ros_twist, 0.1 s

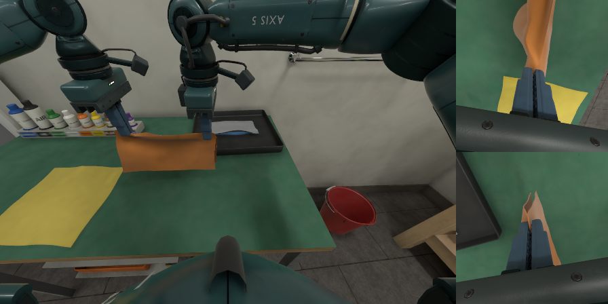R 423 51 187, 3 0 -100, -100 1 -3, 3. L 420 245 200, 3 0 -100, -100 2 -3, 2. Base. Head 0 41. Camera 113 0 399, 75 0 -66, 0 -100 0

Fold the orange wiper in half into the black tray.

right_twist: {linear: {x: 0.111, y: -0.082, z: -0.005}, angular: {x: 0.03, y: -0.26, z: 0.02}}
right_gripper: {position: 0.000}
left_twist: {linear: {x: 0.096, y: -0.073, z: 0.006}, angular: {x: -0.01, y: -0.23, z: 0.05}}
left_gripper: {position: 0.000}
cmd_vel: {linear: {x: 0.000, y: 0.000}, angular: {z: 0.00}}
head: {pan: 0.00, tilt: 0.00}
